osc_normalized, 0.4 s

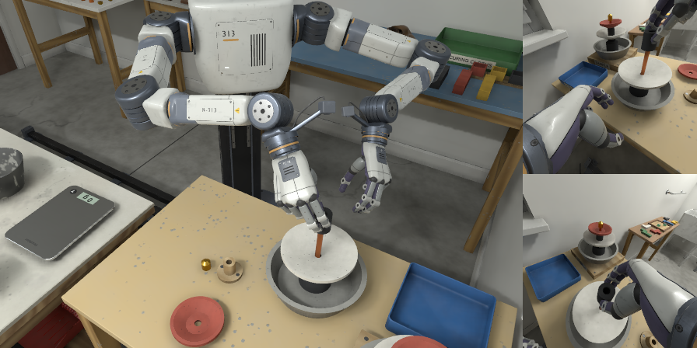R 720 53 219, 10 44 -89, 98 -22 1, 28, tips 14 24 124, 23 68 125, 6 66 125, -10 43 56, -22 42 51. L 579 182 116, 8 -49 -87, -98 -18 1, 60, tips 15 -9 125, 24 -84 125, 6 -84 125, -10 -40 66, -22 -39 60. Base. Camera 1250 -162 782, -76 14 -63, 18 98 0

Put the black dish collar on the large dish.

[0.001, -0.001, -0.050, -0.010, -0.001, 0.000, 0.72, 0.000, 0.000, 0.000, 0.000, 0.000, 0.000, 0.000, 0.000, 0.000, 0.000, 0.000, 0.000, 0.000, 0.000, 0.000, 0.000, 0.000, 0.000, 0.000, 0.000, 0.000, -0.25, 0.000, 0.000, 0.000, 0.000, 0.000, 0.000, 0.000, 0.000, 0.000, 0.000, 0.000, 0.000, 0.000, 0.000, 0.000, 0.000, 0.000, 0.000]
